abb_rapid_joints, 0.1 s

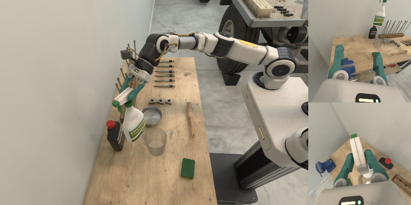R joints 16 78 104 52 109 -51 -20, 678 72 1410, 51 70 -51, 81 -59 0, 24. L joints 120 37 20 119 -126 -86 -163, 179 467 1250, 94 -30 -14, -32 -93 -18, 72. Torso joints 895. Camera 550 422 1801, 7 -62 -78, -100 -6 -5
T_ROB_R: MoveAbsJ [16.0,78.0,104.3,51.9,109.0,-51.5,-20.2], vmax, fine, tool0;
T_ROB_R: g_MoveTo 23.5;
T_ROB_L: MoveAbsJ [119.6,37.4,20.3,119.0,-126.4,-86.2,-162.8], vmax, fine, tool0;
T_ROB_L: g_MoveTo 72.0;
Set_torso [895.2];

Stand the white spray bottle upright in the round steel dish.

T_ROB_R: MoveAbsJ [25.4,80.5,105.7,59.4,109.8,-51.0,-21.0], vmax, fine, tool0;
T_ROB_R: g_MoveTo 0.2;
T_ROB_L: MoveAbsJ [119.6,37.5,20.3,118.9,-126.5,-86.2,-162.8], vmax, fine, tool0;
